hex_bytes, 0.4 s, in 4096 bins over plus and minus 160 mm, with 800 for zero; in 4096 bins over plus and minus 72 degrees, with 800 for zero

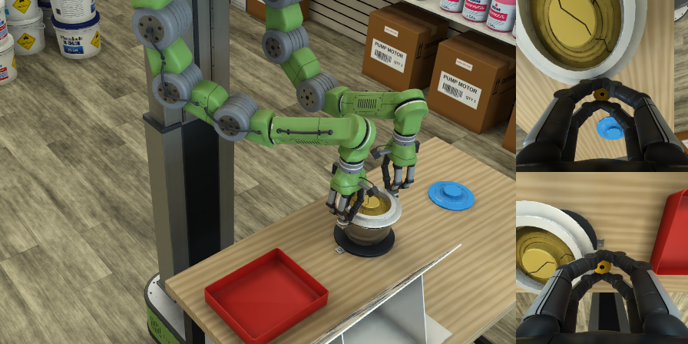R 247 1072 1244, 0 100 0, -76 0 -65, 0, tips 19 -1 145, 18 6 146, -18 5 146, -18 -6 146. L 399 1072 1367, 0 100 0, -30 0 95, 0, tips 19 4 146, 18 -4 146, -18 -4 146, -18 2 145. Base. Camera 2049, 1 60 80, 100 -2 0

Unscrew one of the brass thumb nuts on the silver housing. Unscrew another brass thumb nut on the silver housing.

8007FF7FB7FE7F82D0FFF80080080080080780C8008008008008008007FD7FC7FC8097FF2D8FFF800800800800800800800800800800800800800800800
